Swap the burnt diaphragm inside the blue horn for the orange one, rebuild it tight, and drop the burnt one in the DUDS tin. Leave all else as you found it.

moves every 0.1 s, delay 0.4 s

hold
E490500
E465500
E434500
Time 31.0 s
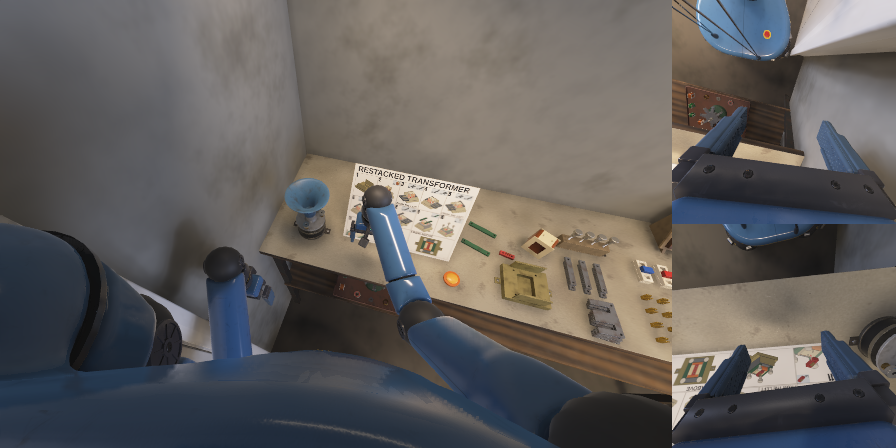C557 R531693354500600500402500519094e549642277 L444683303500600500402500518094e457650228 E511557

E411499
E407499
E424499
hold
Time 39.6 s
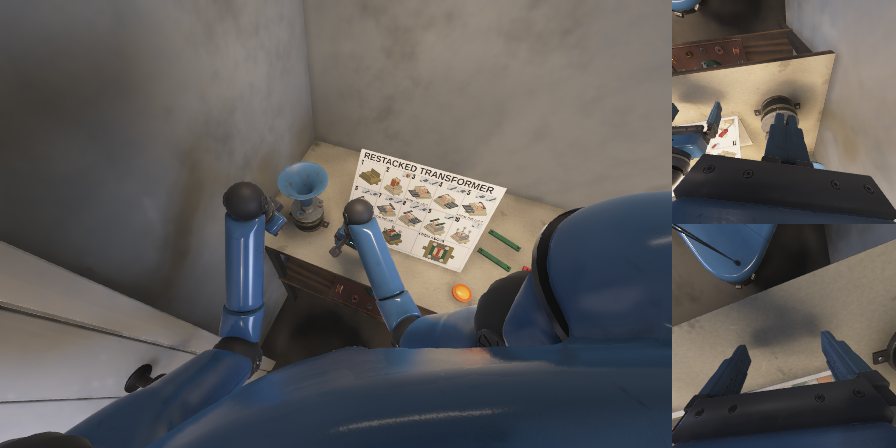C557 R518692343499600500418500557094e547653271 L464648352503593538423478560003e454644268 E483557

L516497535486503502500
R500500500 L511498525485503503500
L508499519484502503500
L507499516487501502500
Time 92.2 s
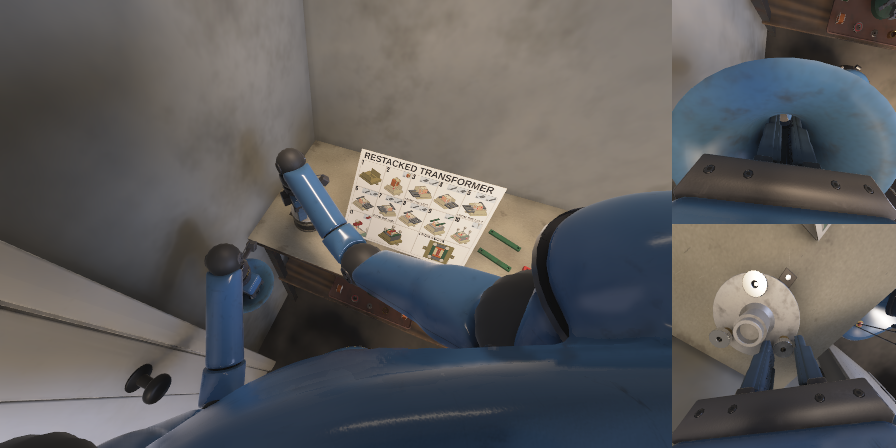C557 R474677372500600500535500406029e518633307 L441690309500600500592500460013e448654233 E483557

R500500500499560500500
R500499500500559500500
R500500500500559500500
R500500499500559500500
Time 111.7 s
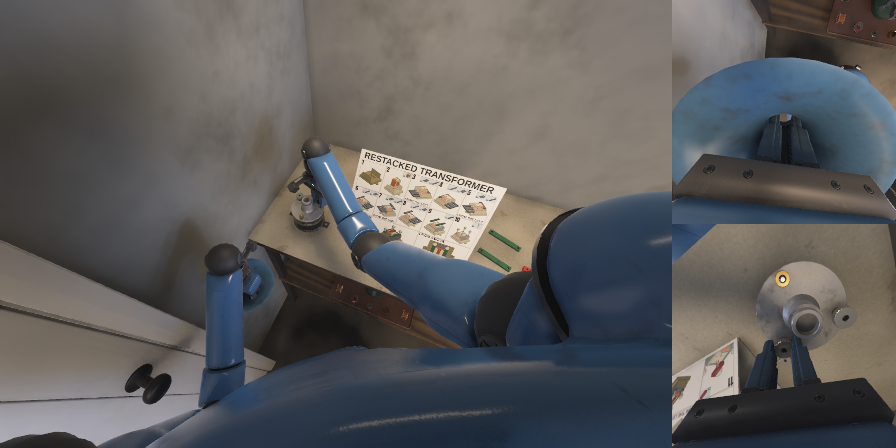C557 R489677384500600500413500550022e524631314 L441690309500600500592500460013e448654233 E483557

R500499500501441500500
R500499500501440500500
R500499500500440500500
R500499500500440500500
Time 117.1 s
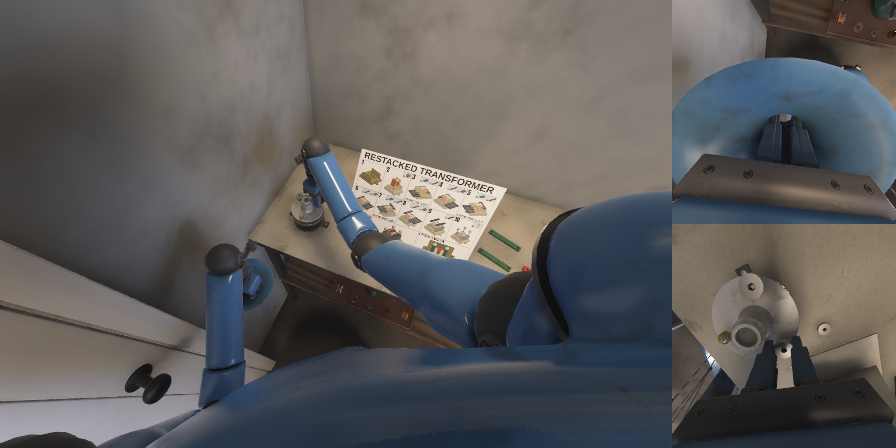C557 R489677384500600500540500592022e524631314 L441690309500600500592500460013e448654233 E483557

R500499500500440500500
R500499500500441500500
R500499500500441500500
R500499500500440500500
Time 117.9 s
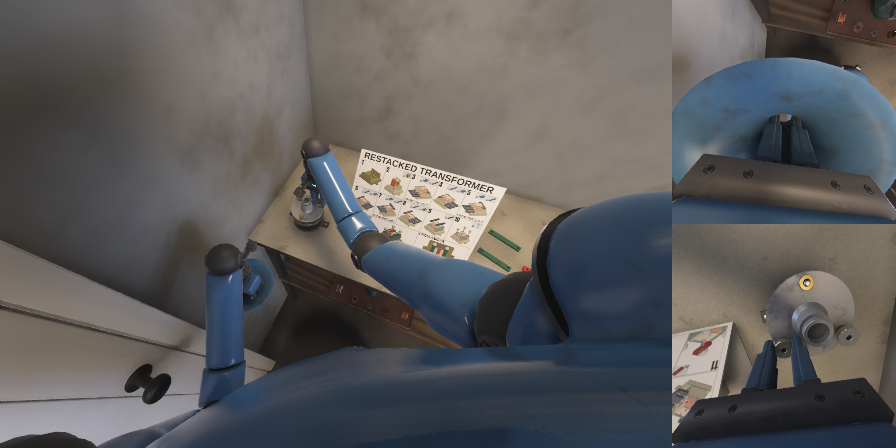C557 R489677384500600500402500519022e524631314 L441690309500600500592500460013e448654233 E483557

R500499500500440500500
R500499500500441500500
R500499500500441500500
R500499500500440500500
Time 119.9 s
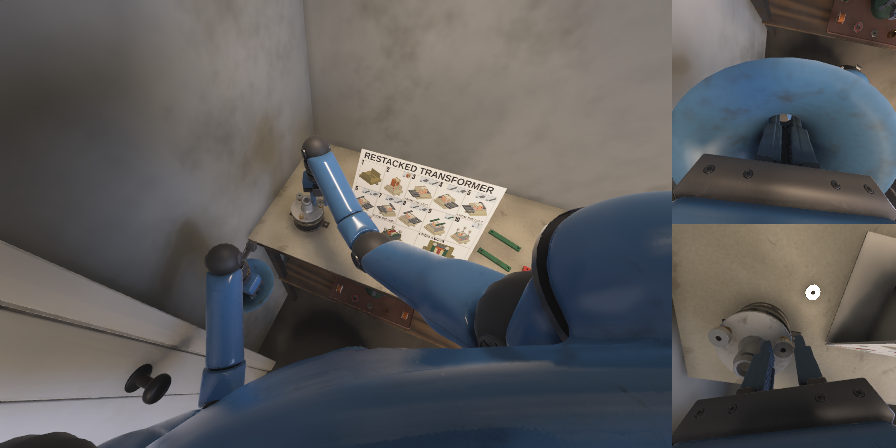C557 R490677384500600500599500488029e524631314 L441690309500600500592500460013e448654233 E483557

R500500499500559500500
R500500500500559500500
R500499500500559500500
R500499500500559500500
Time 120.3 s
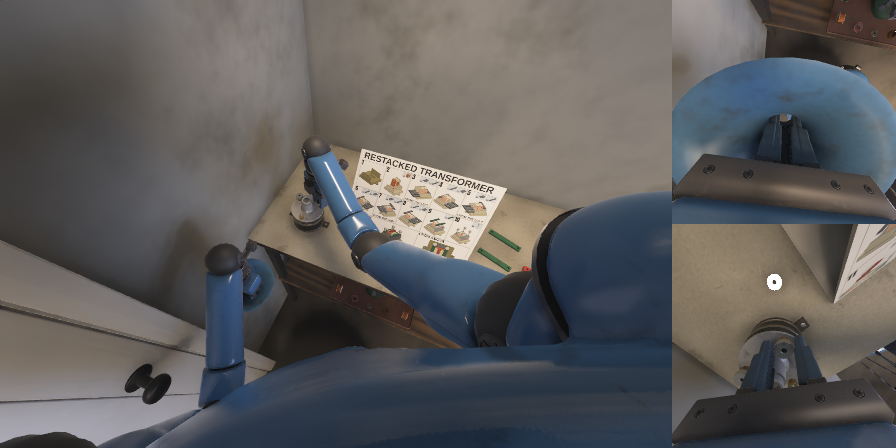C557 R490677385500600500553500415029e524631314 L441690309500600500592500460013e448654233 E483557

R500500500500559500500
R500500500500559500500
R500499499500559500500
R500499499500559500500
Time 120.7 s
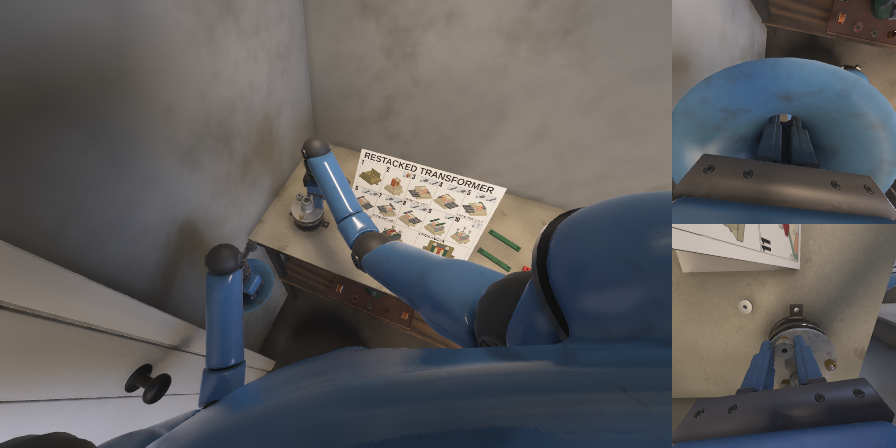C557 R490677385500600500467500406029e525631314 L441690309500600500592500460013e448654233 E483557

R501500500500559501500
R501500500500559501500
R500500500500559500500
R500499500500559500500
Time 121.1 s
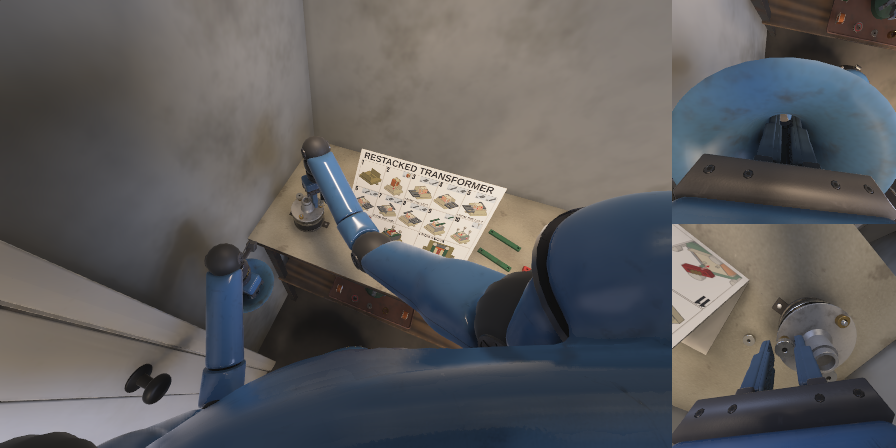C557 R490677384500600500406500467029e524631314 L441690309500600500592500460013e448654233 E483557

R500499500500559500500
R500500499500560500500
R500500499500560500500
R500499500500559500500
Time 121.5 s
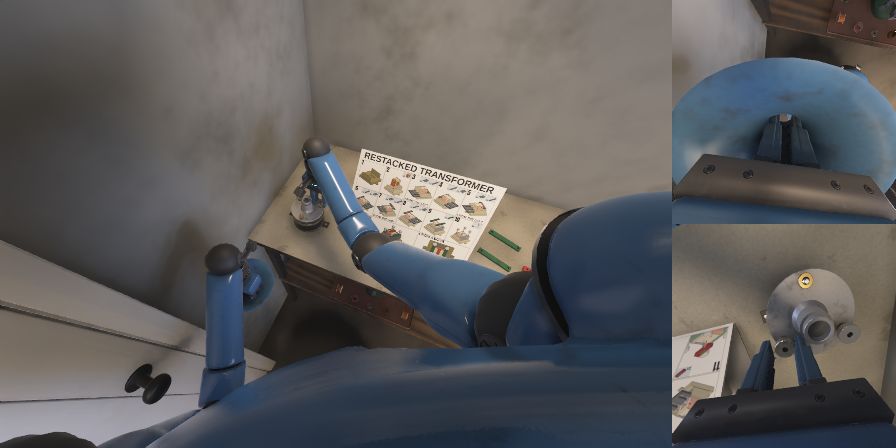C557 R490677384500600500415500553029e524631313 L441690309500600500592500460013e448654233 E483557

R500499500500559500500
R500500500500559500500
R500500500500555500471
R500499500500536500500
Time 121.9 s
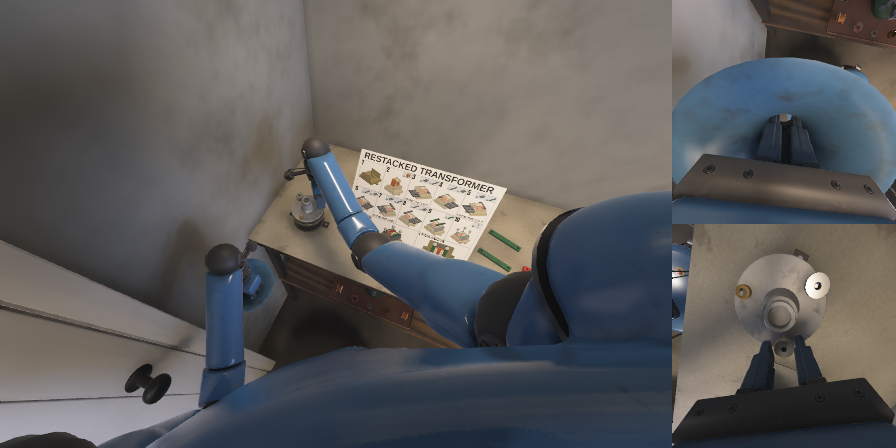C557 R490677384500600500488500599029e524631313 L441690309500600500592500460013e448654233 E483557

R500500500500515500500
R500500500
hold
hold
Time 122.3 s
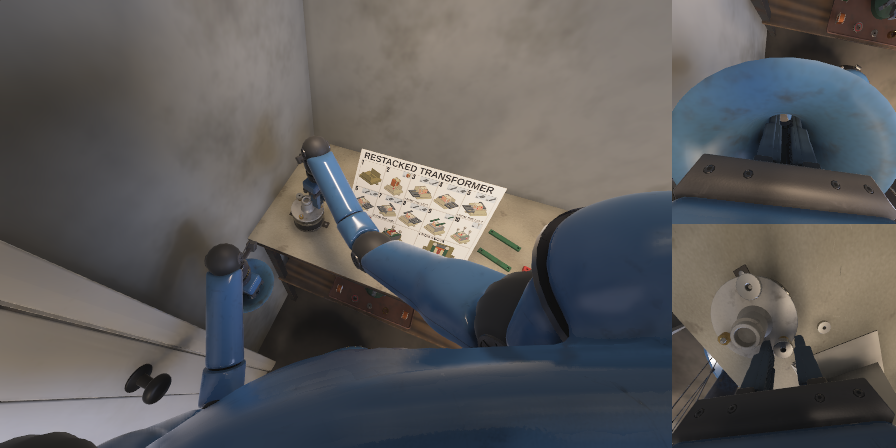C557 R490677385500600500568500573029e524631314 L441690309500600500592500460013e448654233 E483557

R501499500501500500500
hold
R501499500500500500500
hold
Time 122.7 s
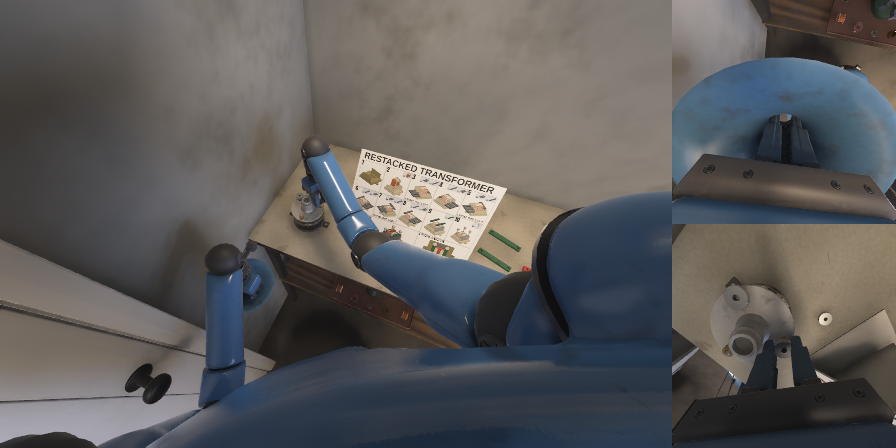C557 R490677385500600500578500563022e524631314 L441690309500600500592500460013e448654233 E483557

hold
R501499500500475500500
R500499500500450500500
R500499500500441500500
R500499500500441500500
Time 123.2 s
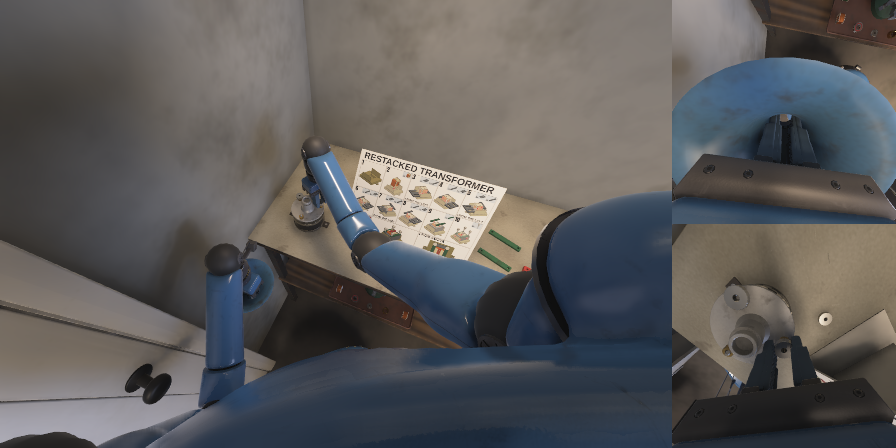C557 R490677385500600500578500563022e525631314 L441690309500600500592500460013e448654233 E483557

R501499500500441500500
R501499500500440500500
R501499500500440500500
R501499500500441500500
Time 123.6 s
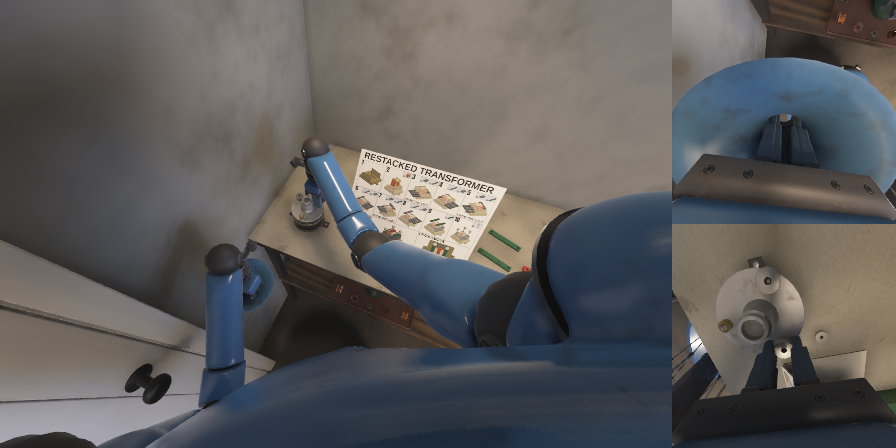C557 R489677385500600500529500596022e524631314 L441690309500600500592500460013e448654233 E483557

R500499500500441500500
R500499500500440500500
R500499500500440500500
R500499500500441500500
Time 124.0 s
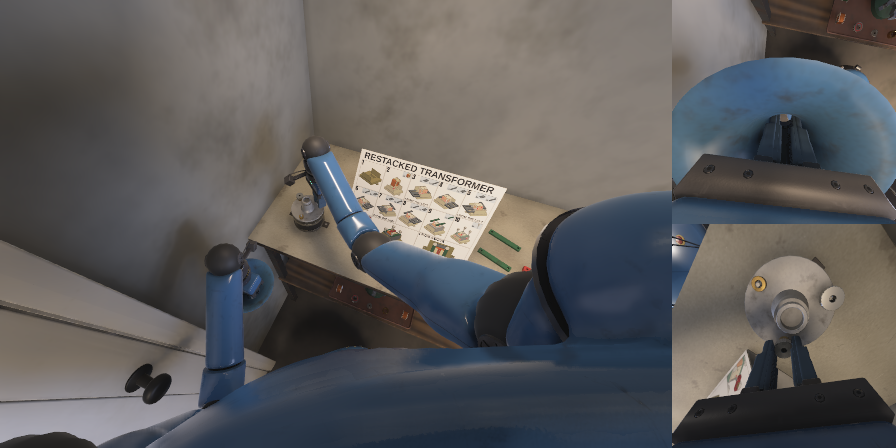C557 R490677384500600500444500583022e525631314 L441690309500600500592500460013e448654233 E483557

R500499500500441500500
R500499500500440500500
R500499500500440500500
R500499500500441500500
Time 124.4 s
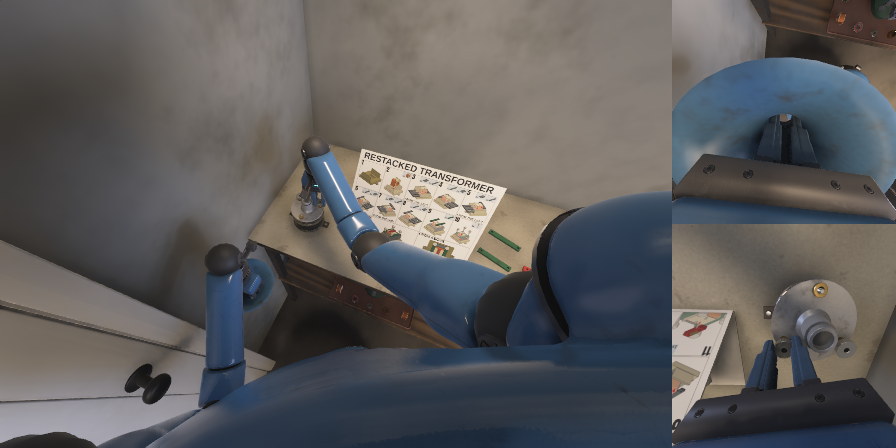C557 R489677384500600500400500496022e524631314 L441690309500600500592500460013e448654233 E483557

R500499500500441500500
R500499500500440500500
R500499500500440500500
R500499500500441500500
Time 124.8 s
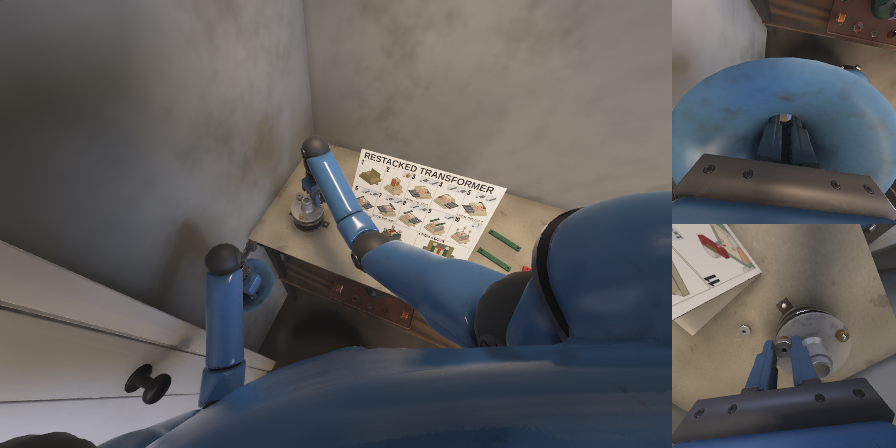C557 R489677384500600500441500419022e524631314 L441690309500600500592500460013e448654233 E483557

R500499500500441500500
R500499500500440500500
R500499500500440500500
R500499499500441500510
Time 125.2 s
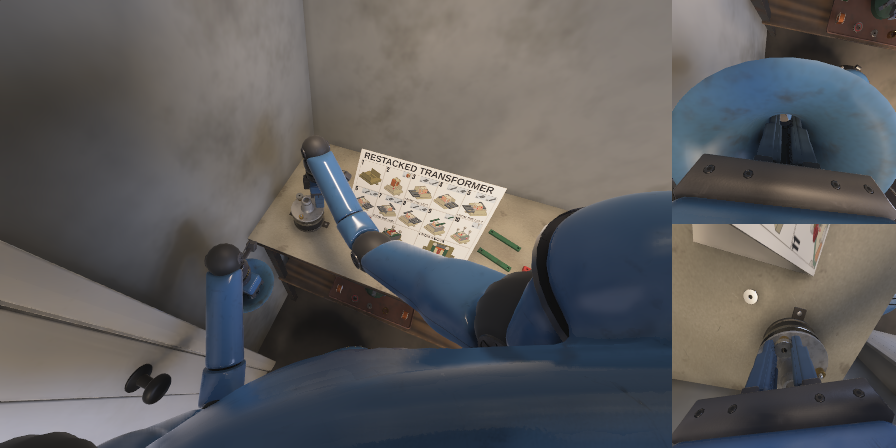C557 R489677384500600500515499401022e524631314 L441690309500600500592500460013e448654233 E483557

R500499500500441500507
R501499500500444500500
R501499500500465500500
R501500499500492500500
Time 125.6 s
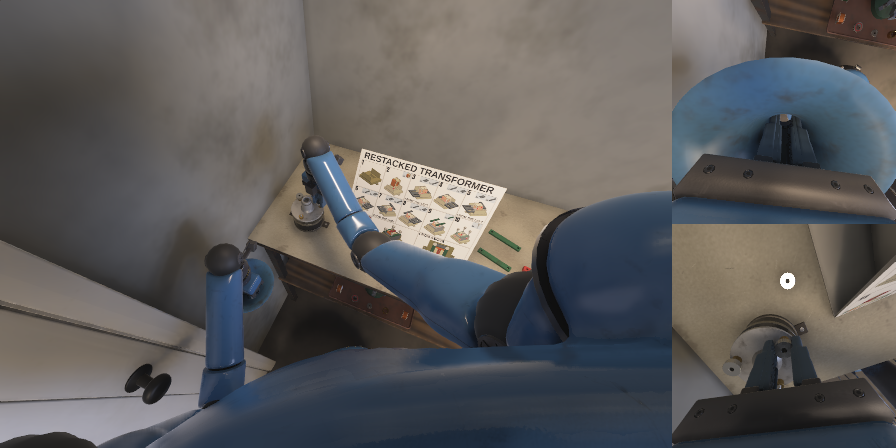C557 R489677385501600500587499450022e524631314 L441690309500600500592500460013e448654233 E483557

R500500499500523500500
R500500500500547500500
R500500500500557500500
R500500500500559501500
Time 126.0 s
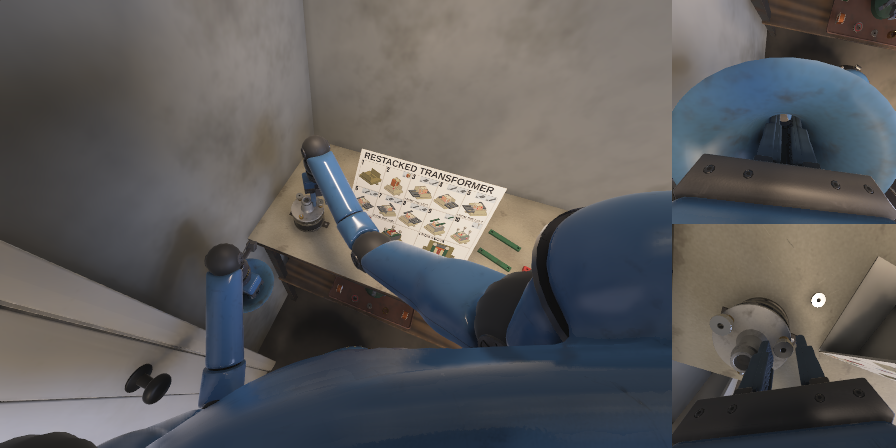C557 R490677385500600500598500522032e524631314 L441690309500600500592500460013e448654233 E483557

R500500499500559501500
R501499499500559500500
R500499500500559500500
R500500500500559500500
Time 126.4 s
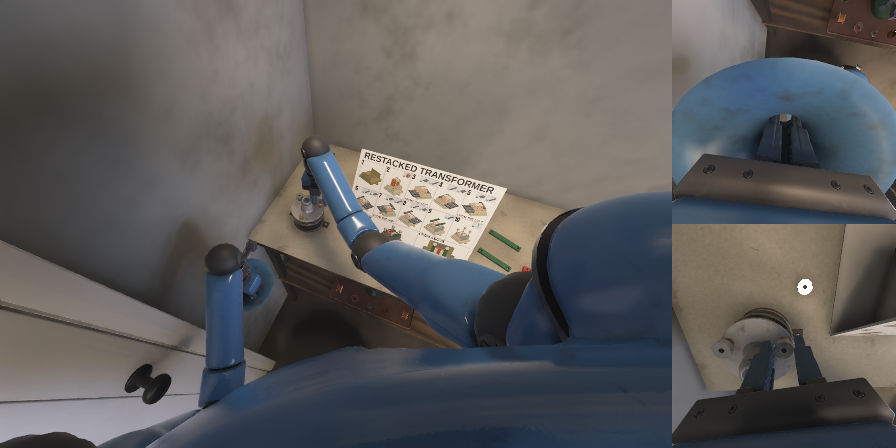C557 R490677385501600500594500466029e524631314 L441690309500600500592500460013e448654233 E483557

R500500500500559500500
R500499499499559500500
R500499499499559500500
R500500500500559500500
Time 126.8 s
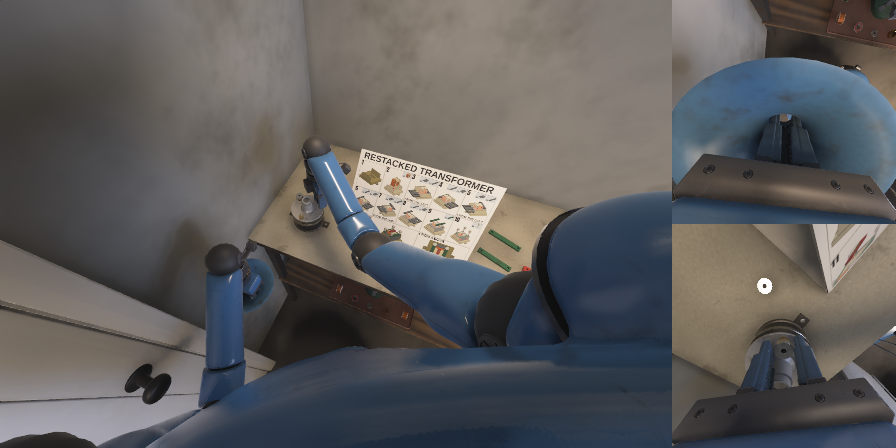C557 R490677385500600500532500405029e525631314 L441690309500600500592500460013e448654233 E483557

R500500500500559500500
R500499500500559500500
R500499500500559500500
R500500500500559500500
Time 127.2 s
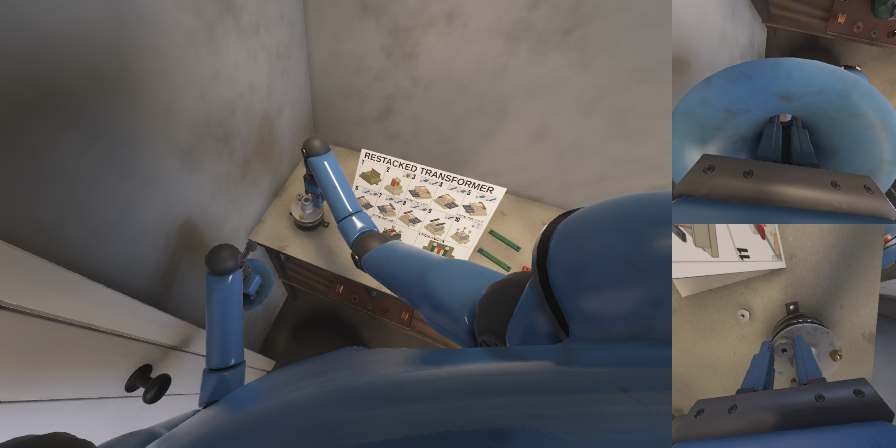C557 R490677384500600500447500415029e524631314 L441690309500600500592500460013e448654233 E483557

R500500500500559500500
R500500500500559500500
R500499499500559500500
R501499499500559500500
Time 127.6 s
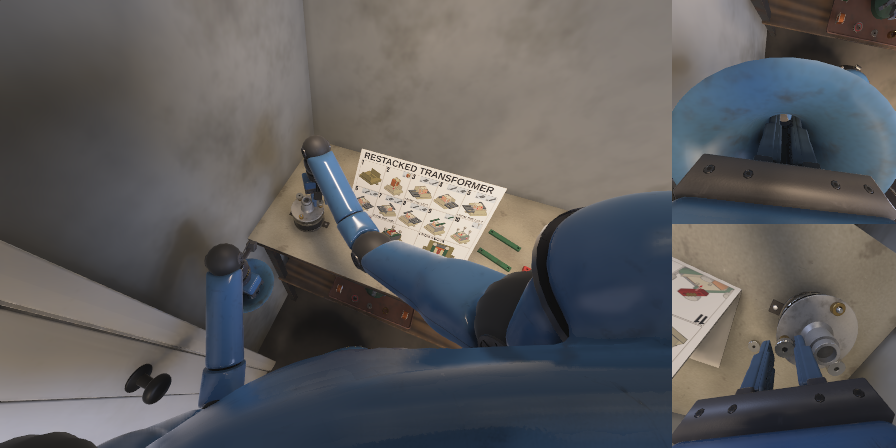C557 R490677385500600500400500499029e524631314 L441690309500600500592500460013e448654233 E483557

R501500500500559500500
R500500500500559500500
R500499500500559500500
R500499500500559500500
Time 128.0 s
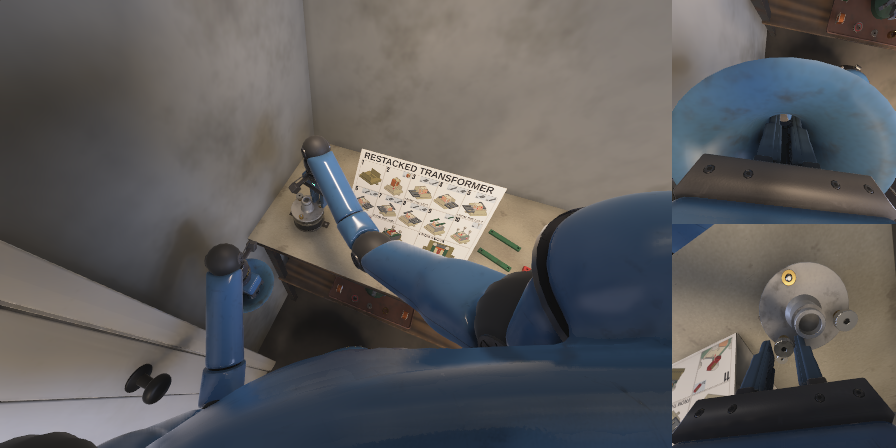C557 R490677384500600500429500570029e524631314 L441690309500600500592500460013e448654233 E483557

R500500500501559500500
R500500499501556500471
R500500499500536500500
R500499500500515500500
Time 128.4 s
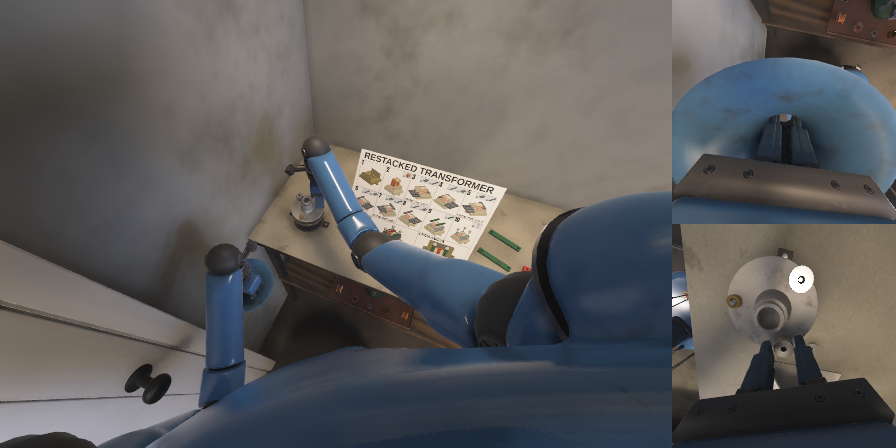C557 R490677384500600500510500600029e524631314 L441690309500600500592500460013e448654233 E483557

R500499501500504500500
R500499501
hold
hold
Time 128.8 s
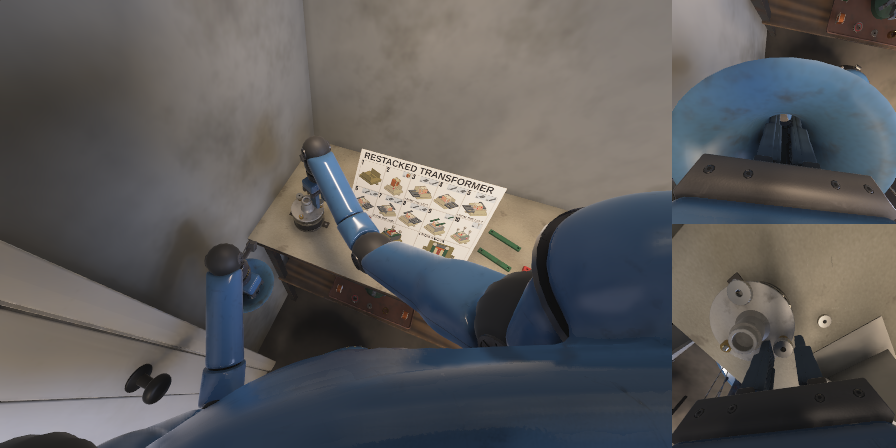C557 R490677384500600500575500566025e524631313 L441690309500600500592500460013e448654233 E483557

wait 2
R500499501500475500500
R500499500500450500500
R500499500500441500500
R500499500500440500500
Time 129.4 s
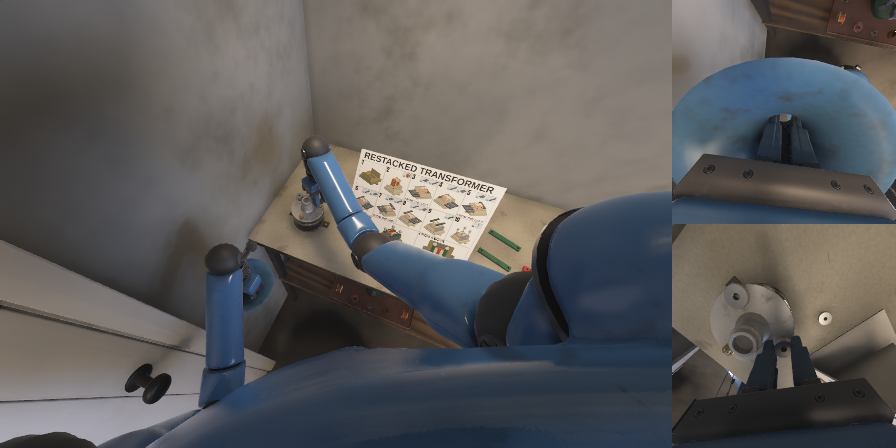C557 R490677384500600500577500563022e524631314 L441689309500600500592500460013e448654233 E483557

R499499500500440500500
R499499500500441500500
R499499500500441500500
R500499500500440500500
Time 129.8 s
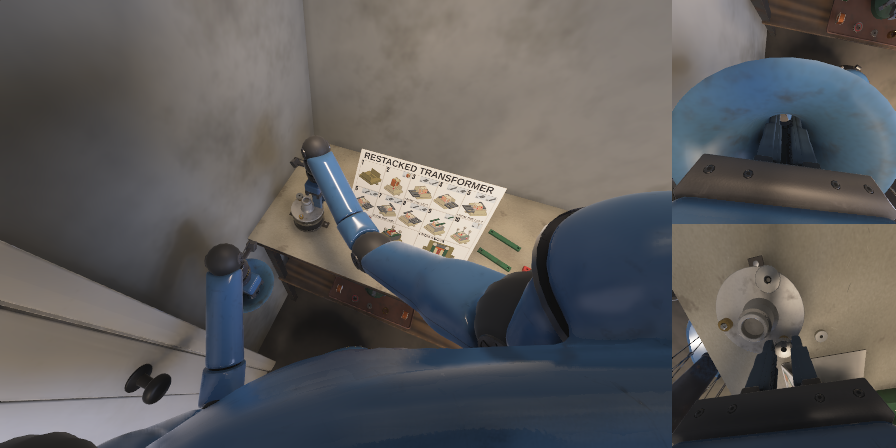C557 R490677384500600500529500596022e524631314 L441690309500600500592500460013e448654233 E483557

R500499499500440500500
R500499499500441500500
R500499499500441500500
R500499499500440500500
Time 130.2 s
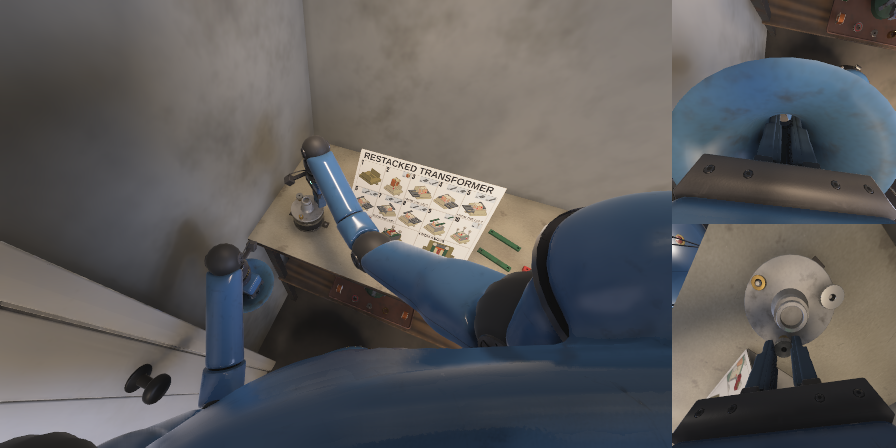C557 R489677385500600500444500583022e524631314 L441689309500600500592500460013e448654233 E483557

R500499499500440500500
R500499499500441500500
R500499499500441500500
R500499499500440500500
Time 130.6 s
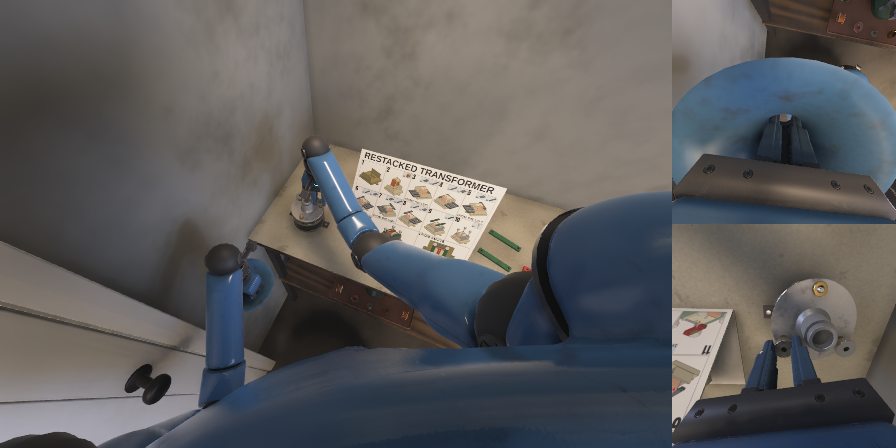C557 R490677384500600500400500507022e524631313 L441690309500600500592500460013e448653233 E483557

R501499499500440500500
R501499499500441500500
R501499499500441500500
R501499500500440500500
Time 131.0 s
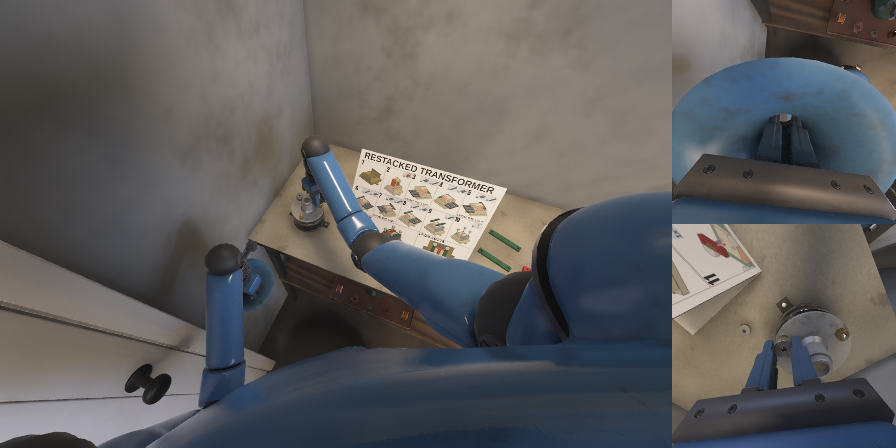C557 R489677384500600500432500427022e524631314 L441690309500600500592500460013e448654233 E483557

R501499500500440500500
R501498500500441500500
R500498500501441500500
R500498500501441500500
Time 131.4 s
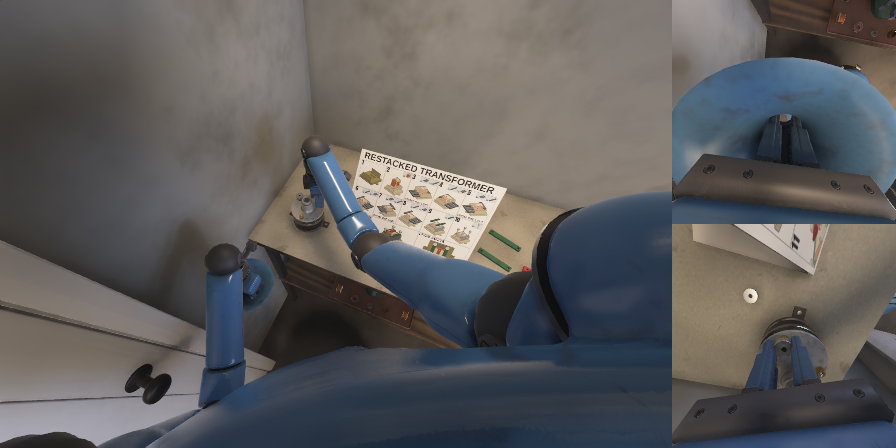C557 R489677384500600500515500401022e525631314 L441690309500600500592500460013e448654233 E483557

R500498500500441500500
R500498500500445500500
R500498500500465500500
hold
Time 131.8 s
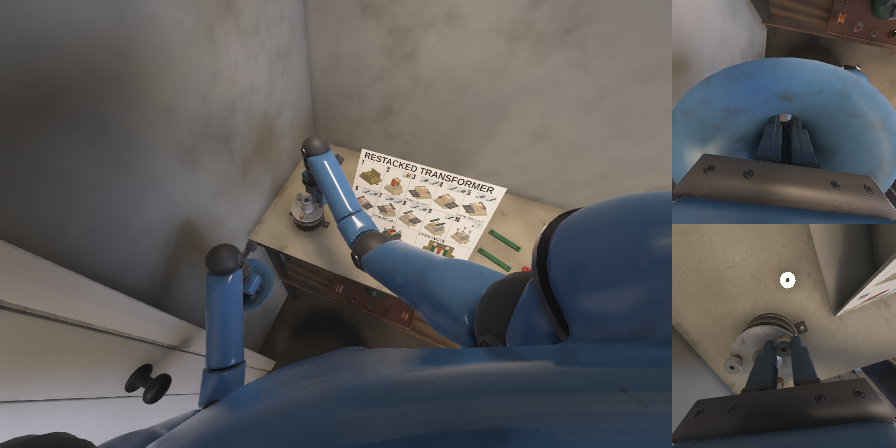C557 R489676384500600500587500450022e524631314 L441690309500600500592500460013e448654233 E483557

R500500499500498500500
hold
hold
R500487500
